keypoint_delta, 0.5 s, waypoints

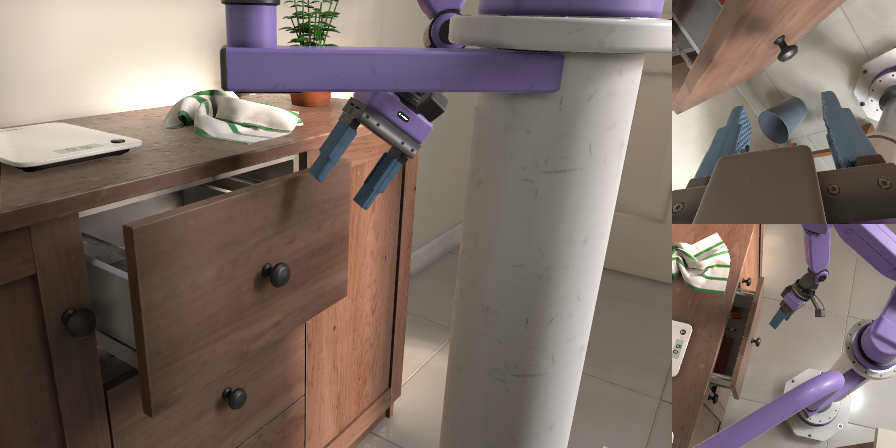R 13 196 686, -55 82 -15, 74 56 36, 66. Camera 980, 1 34 94, 100 -2 0

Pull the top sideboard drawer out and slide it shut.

R512647516472391452399440463
